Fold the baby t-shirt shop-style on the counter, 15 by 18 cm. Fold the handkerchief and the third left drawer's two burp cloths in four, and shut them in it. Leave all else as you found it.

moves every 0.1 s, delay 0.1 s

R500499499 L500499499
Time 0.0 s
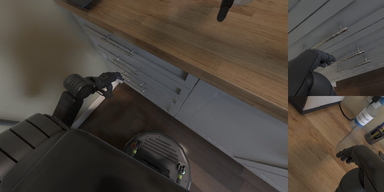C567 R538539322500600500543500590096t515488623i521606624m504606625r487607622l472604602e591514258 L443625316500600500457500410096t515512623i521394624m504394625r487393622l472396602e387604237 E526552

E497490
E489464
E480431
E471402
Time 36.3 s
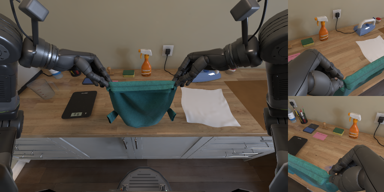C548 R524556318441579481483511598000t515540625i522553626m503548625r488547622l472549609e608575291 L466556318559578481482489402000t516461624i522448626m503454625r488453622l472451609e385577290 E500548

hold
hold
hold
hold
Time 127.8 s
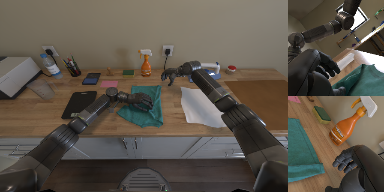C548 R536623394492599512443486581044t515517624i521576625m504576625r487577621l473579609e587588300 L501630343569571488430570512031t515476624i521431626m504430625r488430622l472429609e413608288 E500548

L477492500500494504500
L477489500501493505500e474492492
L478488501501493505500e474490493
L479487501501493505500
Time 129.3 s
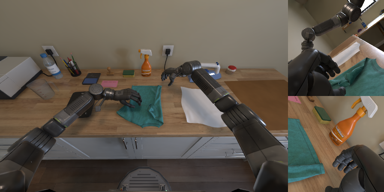C548 R536623394492599512443486581044t515517624i521576625m504576625r487577621l473579609e587588300 L486623345562579499421562500031t515476624i521431626m504430625r488430622l472429609e397602283 E500548

hold
L502499499500501503500t500505500i500494500m500495500r500494500l500494500
L505499498501502506500t500511500i500489500m500489500r500489500l501490500
L510499498501503509500t500514500i500486500m500486500r500486500l501488500
L513500497501504512500
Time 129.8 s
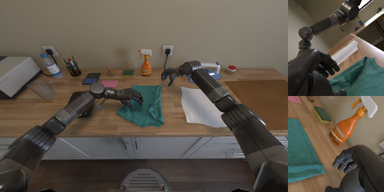C548 R536623394492599512443486581044t515517624i521576625m504576625r487577621l473579609e587588300 L488623344556583499417556503050t515485624i521421626m504420626r488420622l473419609e398600285 E500548

L515499497501505514500l500495500
L517500497502505516500l499497500
L518501497502506516500
L518502497502506516500
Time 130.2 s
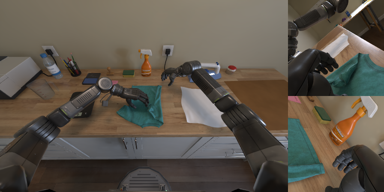C548 R536623394492599512443486581044t515517624i521576625m504576625r487577621l473579609e587588300 L494624343537593497408537510060t515491624i521416626m504416626r488415622l472413609e402594294 E500548

L517502498502505517500e520480525
L518502499502505517500
L520502499502505517500
L521503498503505516500
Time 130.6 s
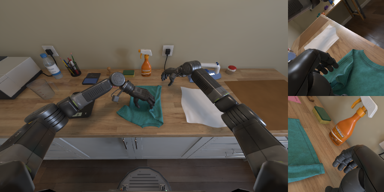C548 R536623394492599512443486581044t515517624i521576625m504576625r487577621l473579609e587588300 L500626343514599497403515518060t515491624i521416626m504416626r488415622l472413609e411587303 E500548

L521503499504505516500
L520504499504505516500
L515507499504504514500
L509511498503503511500
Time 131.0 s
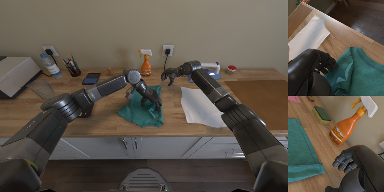C548 R536623394492599512443486581044t515517624i521576625m504576625r487577621l473579609e587588300 L507628343492600502403492524060t515491624i521416626m504416626r488415622l472413609e423581310 E500548

L503515498501502507500
L500516499
L499511499
hold
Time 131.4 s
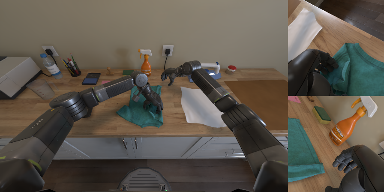C548 R536623394492599512443486581044t515517624i521576625m504576625r487577621l473579609e587588300 L508634343486599503405486526060t515491624i521416626m504416626r488415622l472413609e427582310 E500548

L500499499501500499500
hold
hold
L496499499
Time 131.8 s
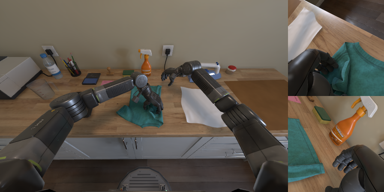C548 R536623394492599512443486581044t515517624i521576625m504576625r487577621l473579609e587588300 L508634343487599504404486526060t515491624i521416626m504416626r488415622l472413609e427583310 E500548

L492499500
L488499501
L485499502
L482498502
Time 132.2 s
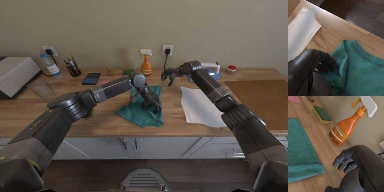C548 R536623394492599512443486581044t515517624i521576625m504576625r487577621l473579609e587588300 L504635344487599504404486526060t515491624i521416626m504416626r488415622l472413609e424583309 E500548

L480498502e486496498
L480499503
L480499504
L481499504
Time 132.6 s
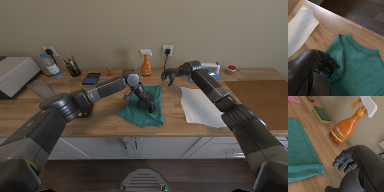C548 R536623394492599512443486581044t515517624i521576625m504576625r487577621l473579609e587588300 L497635346487599504404486526060t515491624i521416626m504416626r488415622l472413609e418582308 E500548

L480499504
L481499503
L480499503
L481499503
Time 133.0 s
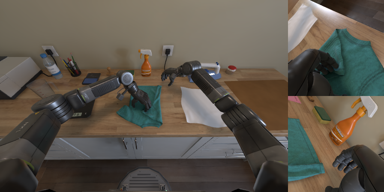C548 R536623394492599512443486581044t515517624i521576625m504576625r487577621l473579609e587588300 L489634347487599504404486526060t515491624i521416626m504416626r488415622l472413609e413582306 E500548

L480500504
L480499504
L480498503
L483494502
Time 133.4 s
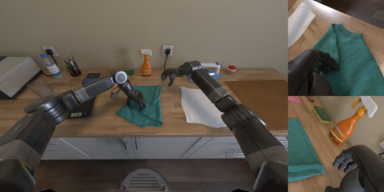C548 R536623394492599512443486581044t515517624i521576625m504576625r487577621l473579609e587588300 L481634349487599504404486526060t515491624i521416626m504416626r488415622l472413609e409581305 E500548

L485490501
L489486501
L492485501
L495487500
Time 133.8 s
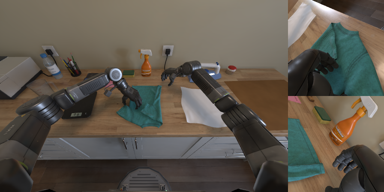C548 R536623394492599512443486581044t515517624i521576625m504576625r487577621l473579609e587588300 L476630350487599504404486526060t515491624i521416626m504416626r488415622l472413609e406579304 E500548

L496491499
L498495499
L499497499
hold
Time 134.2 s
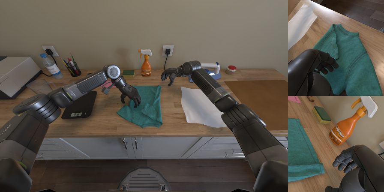C548 R536623394492599512443486581044t515517624i521576625m504576625r487577621l473579609e587588300 L475628350487599504404486526060t515491624i521416626m504416626r488415622l472413609e405578304 E500548

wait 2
R502498498 L501497502500498498500t500494500i500505500m500506500r500506500l500505500
R504498497500501500500 L502495505500495496500t500488500i500510500m500511500r500511500l500511500
R507498496499502500500 L505493509500492494500t500488500i500511500m500512500r500512500l500511500e499499500
R509497495499502500500 L507491512500490492500t500496500i500502500m500501500r500506500l500505500
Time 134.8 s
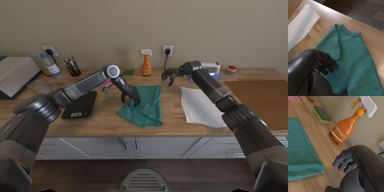C548 R537623394492599512444486582044t515517624i521576625m504576625r487577621l473579609e588588299 L476627352490599503403490522045t515483624i521423626m504423626r488423622l472421610e405578304 E500548

R511497494499503500500 L511491515499488490500t501480496i500511498m500505499r500504500l500504500
R512497493500503499500 L513492518499487489500t500498500i500504500m500503500
R514497493499503499500 L516494520500486489500t500498500i500504500m500503500
R513496493499503500500 L518495521500486489500t501485496i500510498m500507499
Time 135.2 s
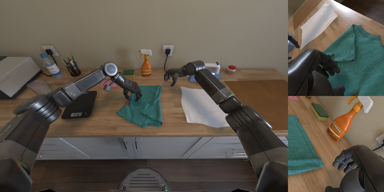C548 R542622392493599511447487584044t515517624i521576625m504576625r487577621l473579609e592588297 L481624359503600501400503505027t515472623i521431625m504429625r488429622l472427609e406580304 E500548

R513496493499503500500 L519497522500486489500t500503501i500499500m500501500
R513496493499503499500 L520498523500486488500
R513497493499503499500 L522500524501487488500
R513497493499503500500 L524501526503487488500
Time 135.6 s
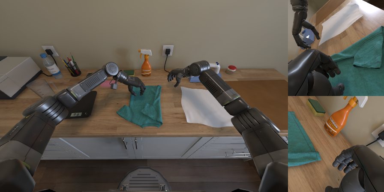C548 R547621389494599510451489586044t515517624i521576625m504576625r487577621l473579609e596588294 L490623368519598503403519486029t515474624i521431625m504430625r488429622l472427609e411584305 E500548

R513497493499503500500 L528504528504487488500
R513496493500503499500 L531508528505487488500
R512496493500503499500 L533510528505488489500e533511504
R512496493499503500500 L534512528504489490500e538509504
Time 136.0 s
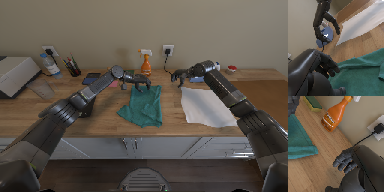C548 R553620387495599509454490588044t515517624i521576625m504576625r487577621l473579609e600588291 L502625380533594512411535470032t515476625i521430625m504430625r488429622l472427609e422589306 E500548

R511496494499503500500 L532511526504490491500e541507504
R510498494 L528512523504491492500
R508497495499502499500 L521509517503493493500
R505498496 L515507512502495495500
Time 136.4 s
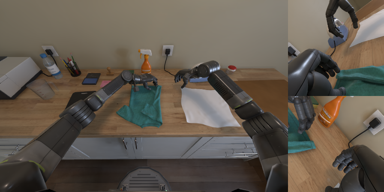C548 R557619385496600508457490590044t515517624i521576625m504576625r487577621l473579609e602587289 L514630391542588521421547461032t515477625i521430625m504430625r488429622l472427609e437592307 E500548

L508503506
R500498499
L499498499501500500500
hold
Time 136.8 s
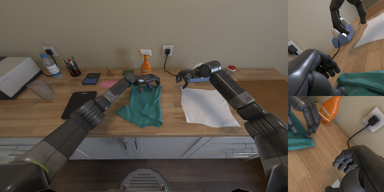C548 R558619384496600508458492590044t515517624i521576625m504576625r487577621l473579609e602587289 L518632394544587523424550459032t515477625i521430625m504430625r488429622l472427609e442592307 E500548

hold
hold
hold
L498498498
hold
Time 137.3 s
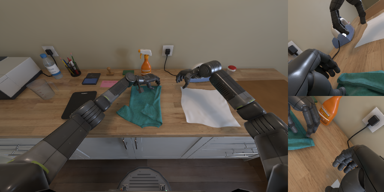C548 R559619384496600508458491590044t515517624i521576625m504576625r487577621l473579609e602587289 L518632394544587523423550459032t515477625i521430625m504430625r488429622l472427609e441592307 E500548

hold
hold
R496499500500499500500t500503500i500497500m500498500r500497500l500497500 L495495497500499501500
R494500501500498500500t500508500i500491500m500492500r500492500l500491500 L490491496499498502500
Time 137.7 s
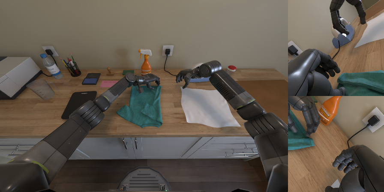C548 R558619385496600508458492590043t515518624i521576625m504576625r487576621l473578609e602587289 L517631393544587523423550459032t515477625i521430625m504430625r488429622l472427609e440592307 E500548

R490502502500496499500t500512500i500488500m500489500r500488500l500488500 L484486494498496504500
R487503503499494499500t500511500i500488500m500489500r500488500l500488500 L480483493497495504500
R485504504499493499500t500510500i500494500m500490500r500495500l500495500 L476482491496494505500
R485505505499493499500t500503500i500495500m500495500r500495500l500495500 L472484490496493506500
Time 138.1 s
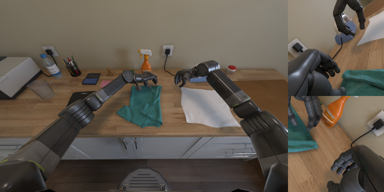C548 R554621386497600506451493587017t515531624i521562626m504563625r487563622l472565609e599587292 L510626391537590523424543452032t515477625i521430625m504430625r488429622l472427609e428589307 E500548

R484506505499493499500t500503500m500497500 L471486491495492506500e467481502
R484506505499492499500t500503499i500497499 L470490492495491506500
R485506505499492499500t501510497i500494498m500498499 L470492493494491505500
R484506504499492499500t500502500i500498500m500499500 L470493493494490505500
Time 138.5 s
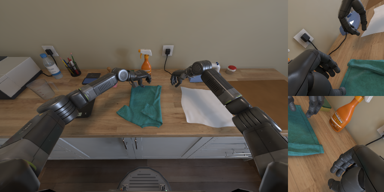C548 R548624389497600504442495581008t515536623i521558625m504559625r487560622l472562609e593587296 L498622388527594521427534441032t515477625i521430625m504430625r488429622l472427609e415583307 E500548

R484508504499493499500t501506498i500496499m500498499 L469494494494489505500
R483508503499493499500t501510496i500495498m500497499 L470494494495489505500
R484508503499493499500t500496501i500503500m500501500 L469495494495490505500
R484508503499492499500i500505502m500502501 L470495495494490505500
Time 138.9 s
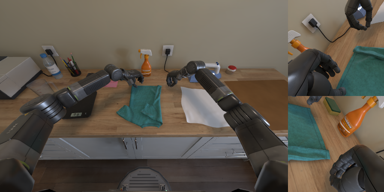C548 R542627390498600502434497575000t516542621i521555624m504557624r487560622l472562609e587587300 L485620386517597517434524428032t515477625i521430625m504430625r488429622l472427609e407579304 E500548

R485510503499492499500t499492503 L469496496494490505500
R487512502499493499500 L470496496495490505500
R491512501499494499500 L471497497495490504500
R494512501500494499500 L474497497495491504500e490491497
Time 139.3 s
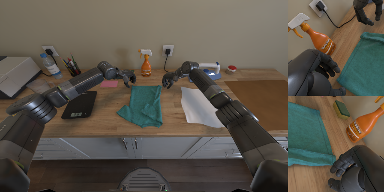C548 R537632392500600500427500568010t515534624i521559626m504559625r487560622l472562609e581587303 L473619385509599511444514418032t515477625i521430625m504430625r488429622l472427609e401576302 E500548

R496511500 L479498498496493504500
R498509500500498500500 L485499498498495503500
R499505499500499500500
R500500499 L498499498
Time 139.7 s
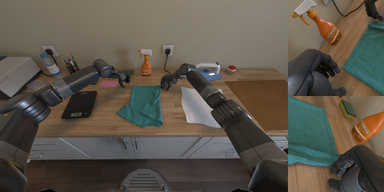C548 R536636392500600500424500565010t515534624i521559626m504559625r487560622l472562609e578587304 L466619384505600508450509414032t515477625i521430625m504430625r488429622l472427609e398574302 E500548

hold
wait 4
L501499500
hold
L501499499
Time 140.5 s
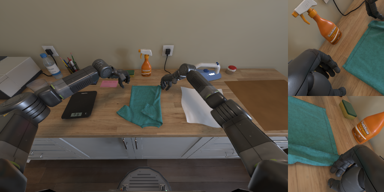C548 R536636392500600500424500565010t515534624i521559626m504559625r487560622l472562609e578587304 L466619385504600508450509414032t515477625i521430625m504430625r488429622l472427609e399574302 E500548

hold
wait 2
R498499499
R496499499
R493498499
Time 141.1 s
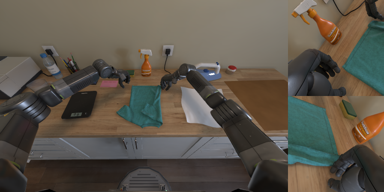C548 R535636392500600500424500565010t515534624i521559626m504559625r487560622l472562609e578588304 L466619384504600508450509414032t515477625i521430625m504430625r488429622l472427609e399574302 E500548

R491498499
R488498500
R487499500500501500500
R487499499
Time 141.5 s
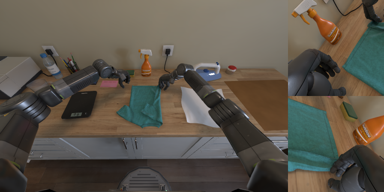C548 R531636393500600500424500565010t515534624i521559626m504559625r487560622l472562609e575587305 L466619384504600508450509414032t515477625i521430625m504430625r488429622l472427609e399574302 E500548

R488499499500501500500
R487499499
R487499500500501500500
R488499500
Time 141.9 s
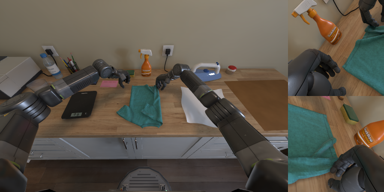C548 R526636393500600500425500566010t515534624i521559626m504559625r487560622l472562609e572588306 L466619384504600508450509414032t515477625i521430625m504430625r488429622l472427609e399574302 E500548

R488498500
R487498499500501500500
R487499499
R487499499
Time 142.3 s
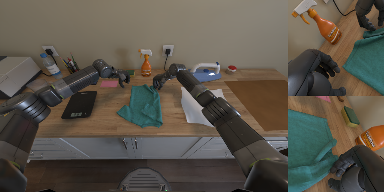C548 R521636393500600500426500567010t515534624i521559626m504559625r487560622l472562609e569587307 L466619384504600508450509414032t515477625i521430625m504430625r488429622l472427609e399574302 E500548

R488499499
R489499500501501500500e494496503
R490499500
R492498499
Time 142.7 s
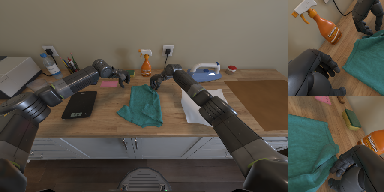C548 R516637394500600500426500568010t515534624i521559626m504559625r487560622l472562609e567586308 L466619384505600508450509414032t515477625i521430625m504430625r488429622l472427609e399574302 E500548

R495498499
R497499499
hold
hold
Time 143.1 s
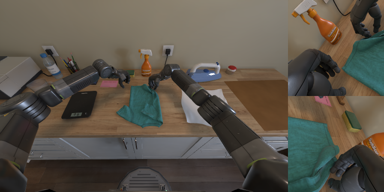C548 R514636394500600500427500568010t515534624i521559626m504559625r487560622l472562609e566586308 L466619384505600508450509414032t515477625i521430625m504430625r488429622l472427609e399574302 E500548

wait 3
R501499498
hold
hold
R501498498
hold
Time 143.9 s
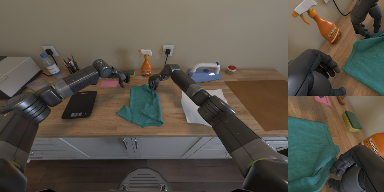C548 R515636393500600500427500568010t515534624i521559626m504559625r487560622l472562609e566586308 L466619384505600508450509414032t515477625i521430625m504430625r488429622l472427609e399574302 E500548

hold
R501495498
R501491498
R500486497500501501500
